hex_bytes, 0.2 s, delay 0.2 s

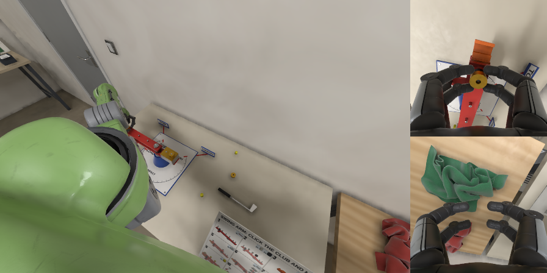R 653 656 -235, 0 100 0, -98 0 21, 28, tips 18 -22 130, 18 22 130, -18 22 130, -18 -22 130. L -461 686 584, 0 100 0, 36 0 93, 14, tips 18 15 131, 18 -15 131, -18 -15 130, -18 15 131. Base. Camera 852, 0 79 61, 100 0 0

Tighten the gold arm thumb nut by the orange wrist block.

800800800800800800C65800800800800800800800800800800800800800800800800800800E868007E180080082580180082A7FD8007DB7FE800800800
